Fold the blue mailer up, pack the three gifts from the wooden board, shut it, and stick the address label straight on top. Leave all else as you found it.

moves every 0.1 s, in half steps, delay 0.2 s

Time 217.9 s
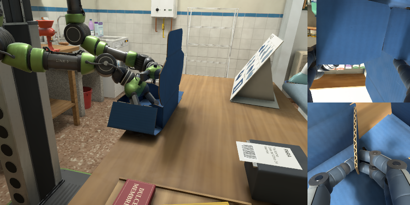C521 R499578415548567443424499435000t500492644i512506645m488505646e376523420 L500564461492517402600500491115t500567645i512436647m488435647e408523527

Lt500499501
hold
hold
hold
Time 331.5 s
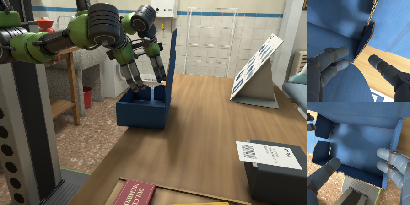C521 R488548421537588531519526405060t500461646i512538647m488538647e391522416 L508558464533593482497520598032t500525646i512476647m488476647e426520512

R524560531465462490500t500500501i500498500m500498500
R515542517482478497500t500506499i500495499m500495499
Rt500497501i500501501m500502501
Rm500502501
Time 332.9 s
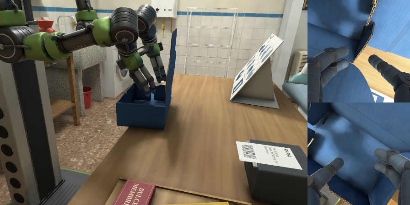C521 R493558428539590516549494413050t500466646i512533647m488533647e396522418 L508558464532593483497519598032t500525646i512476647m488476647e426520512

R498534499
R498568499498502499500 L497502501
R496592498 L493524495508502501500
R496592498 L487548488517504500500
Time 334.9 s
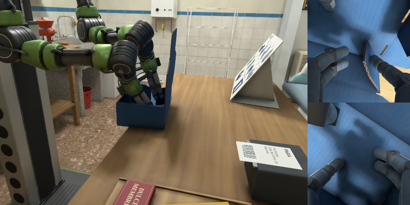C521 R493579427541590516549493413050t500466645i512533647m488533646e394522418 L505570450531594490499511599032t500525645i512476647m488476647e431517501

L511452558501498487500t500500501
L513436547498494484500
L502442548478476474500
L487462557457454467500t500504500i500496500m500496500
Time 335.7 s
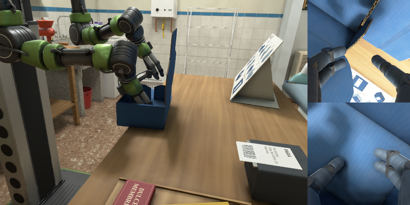C521 R493579427541590516549493413050t500466646i512533647m488533647e394522418 L503556471556581482475538589047t500533646i512469647m488469647e416523520

L468502552445412503500
L464514546449410509500
L459528537453408513500
Rt500498500 L456542529455408514500
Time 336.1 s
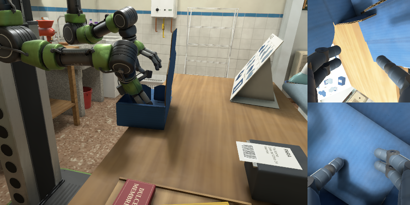C521 R493579427541590516549493413050t500466646i512533647m488533647e394522418 L498554481567573488439564547058t500538646i512463647m488464647e406523530

L453550526449412507500
Rt500497500 L452552523442414494500
L451552525438418483500
Rt500498501 L449552525436420478500
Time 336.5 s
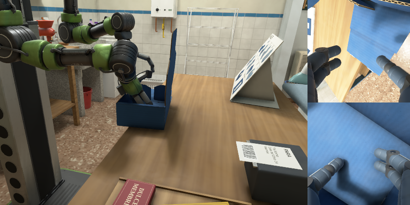C521 R493579427541590515548493413050t500466645i512533647m488533647e394522418 L490562487565576502425565488058t500538646i512463647m488463647e399522534

Rm500501501 L451550525432424477500
L454548522434430475500
Rm500501501 L468532515454452481500
L484518507
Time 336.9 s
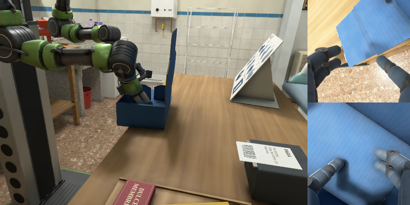C521 R493579427541590515548493413050t500466645i512533647m488533647e394522418 L481571491572569508453556432058t500538646i512463647m488463647e381517546

L497504501491494494500
L503502499
hold
hold
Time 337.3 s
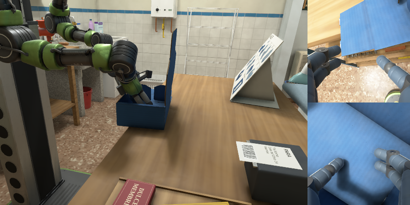C521 R493579427541590515548493413050t500467645i512533647m488533646e394522418 L478574493575566509469547418058t500538646i512463647m488463647e375513553

Rt500497502
hold
Rt500496502m500500502 L505502498
L506504496
hold
Rt500496501 L505502498
hold
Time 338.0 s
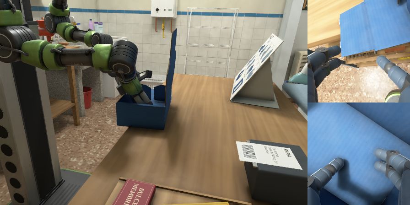C521 R493579427541590516549493413049t500467646i512533647m488533647e394522418 L478574493575565509469547418058t500538646i512463647m488463647e375513553

hold
Rt500496501
L501506498499502497500
Rm500501501 L496524498496506490500
Rt500495500 L489542500490512481500
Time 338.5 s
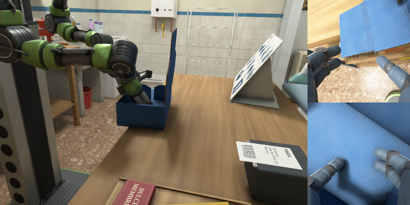C521 R493579427541590516549493413050t500466646i512533647m488533647e394522418 L478574493575565509469547418058t500538646i512463647m488463647e375513553

L485554500486516475500
L482556501483518472500
L482558501484518470500
Rt500496501 L488552504486516471500
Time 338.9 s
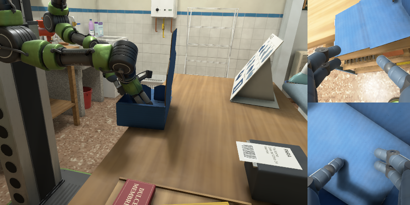C521 R493579427541590515548493413050t500466645i512533647m488533646e394522418 L477580492581558501468546417058t500538646i512463647m488463647e372511554

L495546502487514473500
L500538500489514474500
L503534497489514474500
L504534495489514474500
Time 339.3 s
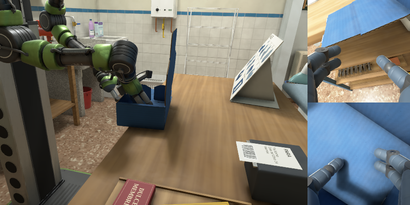C521 R493579427541590515548493413050t500466645i512533647m488533646e394522418 L474589492589543488467544416058t500538646i512463647m488463647e369511552

Rt500496502 L504532495489514474500
Rm500502502 L509530495489512474500
L542518491489508478500
L576504488494504483500
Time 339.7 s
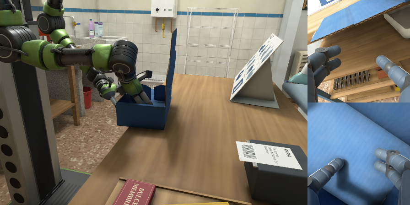C521 R493579427541590515548493413050t500466645i512533647m488533646e394522418 L474595492593528478467543416058t500538646i512463647m488463647e370513544

L575472492502502486500
Rt500495501 L546444499508500486500
L517428500511502485500
Rm500502501 L507428499509504484500
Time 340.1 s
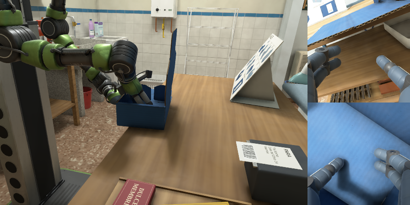C521 R493579427541590516548493413050t500466646i512533647m488533647e394522418 L484595490595515474469544415058t500538646i512463647m488463647e378518535

L504436491509508484500
L505446487507508483500
L503464488505506487500
Rt500495501
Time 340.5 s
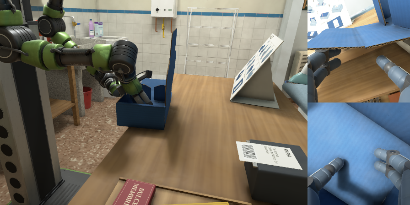C521 R493579427541590516548493413050t500466645i512533647m488533647e394522418 L486583490596508472472551419058t500538646i512463647m488463647e373516536

hold
hold
Li500499500
L503500499
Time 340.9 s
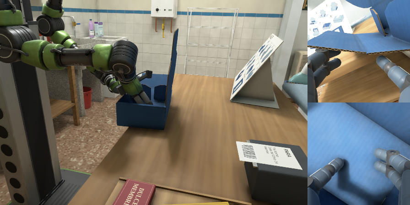C521 R493579427541590516549493413050t500466645i512533647m488533646e394522418 L486578488595503470473554421058t500538646i512464647m488463647e372515537

L502490494502504496500
L503480488503508493500
Rt500494501m500502502 L502474486505510493500
L500474485504508495500i500498500
L500478485505504498500
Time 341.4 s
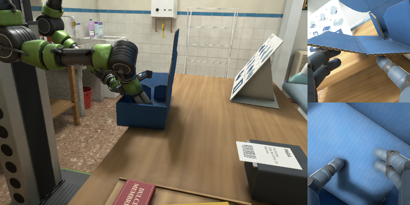C521 R493579427541590516549493413050t500466645i512533647m488533646e394522418 L486576487594501467472556422058t500538646i512464646m488463647e371515537

L499484487
hold
Rm500503502 L502496494
Li500501500
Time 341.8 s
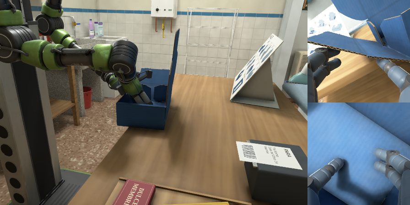C521 R493579427541590515548493413050t500466645i512533647m488533646e394522418 L486572485594500465471558424058t500538646i512462646m488463647e370514539

hold
hold
L503492488520502493500t500500499
Rt500495502 L505482478538502487500
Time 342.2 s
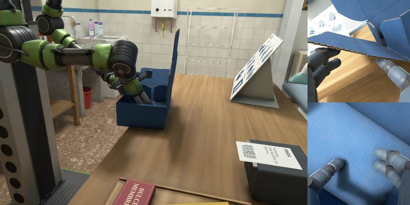C521 R493579427541590515548493413050t500466645i512533647m488533647e394522418 L486572485594500465471559424058t500538646i512463646m488463647e370514539

L505474472548500483500
L504476474542500482500t500501500
Rm500503501 L503480477534500486500
Rt500494501 L502484479529500488500
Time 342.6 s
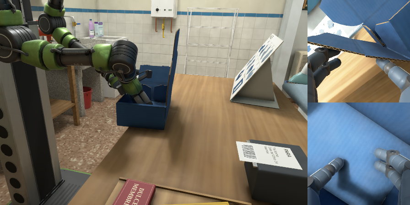C521 R493579427541590516548493413050t500466646i512533647m488533647e394522418 L486569481593501464476575439058t500537645i512463646m488463647e371513545

L502486479528500490500t500501501
L502488479528500490500t500502501i500499500m500499500
L502490479527496492500t500503501i500498500m500498500
Rt500493501 L503492482525492491500
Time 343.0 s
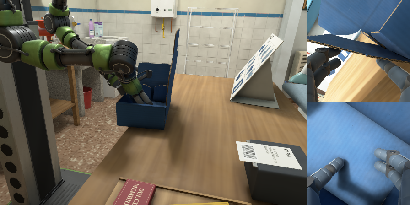C521 R493579427541590516549493413050t500467646i512533647m488533647e394522418 L486566478593501464481587454058t500538645i512463646m488463647e374513552

L505494483525488491500t500503500
L505494483523486490500
L506492481530484491500
L504490476538480487500
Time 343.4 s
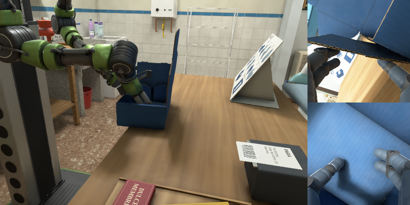C521 R493579427541590516549493413050t500466646i512533647m488533646e394522418 L485565475595501468488594468062t500540646i512461646m488462647e381514557

L502490473547484487500t500503500i500497500m500497500
L502492473551496486500
Rt500493501 L503496477553508491500t500502500i500497500m500498500
Rm500503502 L503498482554516494500t500499500i500497500
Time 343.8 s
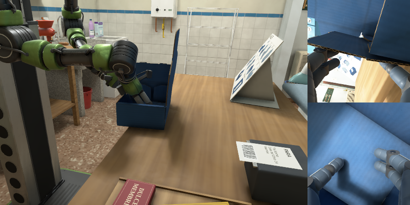C521 R493579427541590516549493413050t500466646i512533647m488533646e394522418 L486563471597499476498599490065t500542646i512461646m488461647e391517557

L503500482554520496500t500499500i500497500m500499500
L505504483550520499500
L505508483548522500500i500497501
Rm500504502 L506510481545522501500i500497501m500499500
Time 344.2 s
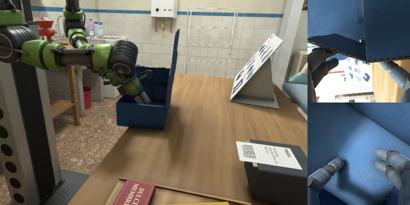C521 R493579427541590516549493413050t500466645i512533647m488533646e394522418 L486562468595504468503597522067t500543646i512459646m488459647e394518555

L507512483543522505500t500498500i500502500m500502500
L509514484542524508500t500494500i500506500m500505500
L512516487542526513500t500491499i500509499m500507499
L512518487541528515500t500501500i500502500m500499500
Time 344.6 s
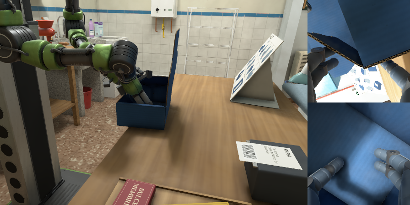C521 R493579427541590515548493413050t500466645i512533647m488533646e394522418 L486564465589515458507588546066t500542646i512457647m488460647e395518553

L515520489544532520500t500499500i500502500m500501500
L519524490551540529500t500496500i500504500m500503500
L518520492545538532500t500493499i500505500
L511512494528524522500i500506500m500505500
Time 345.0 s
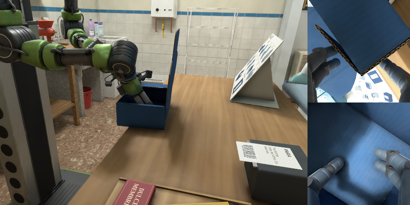C521 R493579427541590515548493413050t500466645i512533647m488533647e394522418 L488567463578535449510574566060t500538645i512460646m488463646e394519550

hold
L503504497503502503500t500499500
Rm500505502 Li500502500m500500501
Lt500500501m500499500
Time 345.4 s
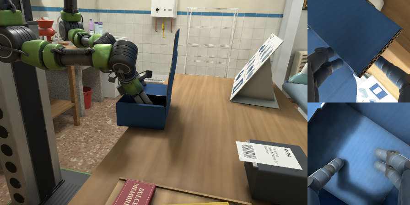C521 R493579427541590515548493413050t500466645i512533647m488533647e394522418 L489569462566552446512564576051t500533645i512463646m488468646e395521544

Lt500501501i500501500
L507506499505506509500m500499500
L513510499514518523500
L518512499526528537500m500499500
L517512496540532544500i500501500
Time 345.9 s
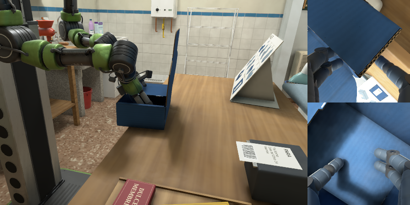C521 R493579427541590515548493413050t500466645i512533647m488533647e394522418 L489569462563555445512562577053t500535646i512463646m488467647e395521543

L514512493549530544500
L510514491550524537500t500504500i500501500m500496500
L506516491550516527500
Rm500506502 L502516490548508515500i500502501
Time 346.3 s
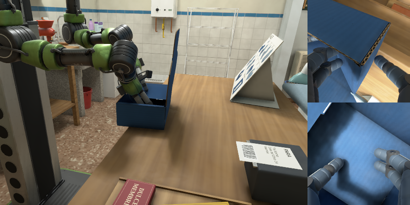C521 R493579427541590515548493413050t500466645i512533647m488533647e394522418 L491572461536580452514546588054t500535646i512461646m488466647e403523532

L502518490546504508500t500495500i500500501m500505500
L501518492542502504500t500495500m500505500
Rt500494502 L502518496536500502500t500495500m500501500
L502516501529500499500t500495500m500499500
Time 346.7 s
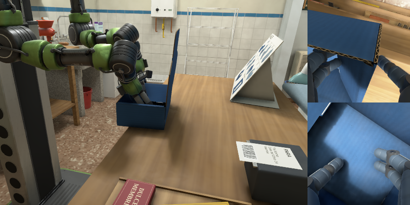C521 R493579427541590515548493413050t500466645i512533647m488532647e394522418 L491575460526593475516521597056t500536646i512460647m488465647e415523521

L502512505523500496500t500495500
L503508508519500497500t500495500
Rt500494501m500507501 L503506510t500495500
L504506510506500500500t500494500
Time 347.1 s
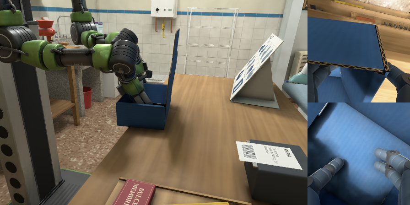C521 R493579427541590516549493413050t500466646i512533647m488533647e394522418 L491577461527596492516504599051t500530646i512460647m488464647e419522515

L504506512499500502500t500494500
L504502512493500501500t500495500
L504500512486500503500t500494500
Rm500507502 L504496512481500503500t500495500i500500499m500501500
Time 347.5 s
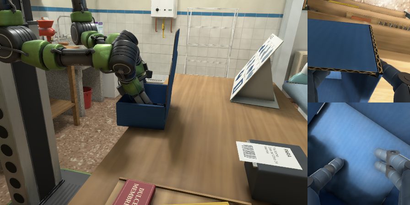C521 R493579427541590516549494413050t500466646i512533647m488533646e394522418 L492578463527596495516501599044t500523646i512460647m488464647e419522514

L504496512480500502500t500494500m500501500
L503496510480500502500t500494500m500501500
L502498505485500500500t500494500m500501500
Lt500494500m500501500
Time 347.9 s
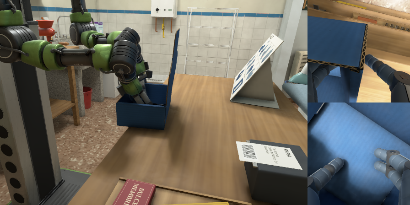C521 R493579427541590516549494413050t500466646i512533647m488533646e394522418 L492577464525595484516512598039t500516646i512459646m488462647e417522518

L502500501497500501500t500499499
Lt500491496i500508500m500509499
Lt500482490i500517498m500517497
Lt500476486i500522496m500522495
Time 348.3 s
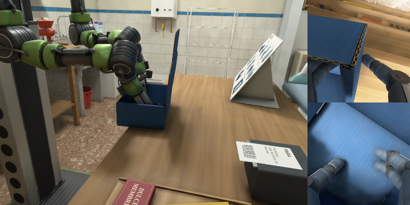C521 R493579427541590516549494413050t500466646i512533647m488533646e394522418 L492577465525595479516517597036t500513646i512458646m488461647e415523521

Rt500493501m500507503 Li500516497m500517496
Lt500477488i500513498m500515497
hold
L500496496498500499500
